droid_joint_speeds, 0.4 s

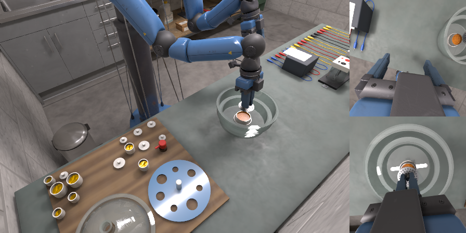R joints -19 35 71 -4 -97 24, 639 -35 108, 17 -2 -99, -9 -100 0, 12. L joints -1 8 126 -1 -111 1, 509 210 184, 39 0 -92, 0 -100 0, 94. Torso joints 747. Base. Camera 850 -601 663, -49 44 -75, 71 70 -5

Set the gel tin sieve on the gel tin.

[-0.01, 0.00, -0.07, 0.00, 0.07, 0.01, 0.93, 0.00, 0.00, 0.00, 0.00, 0.00, 0.00, 0.00, 0.000, 0.000, 0.000, 0.000]
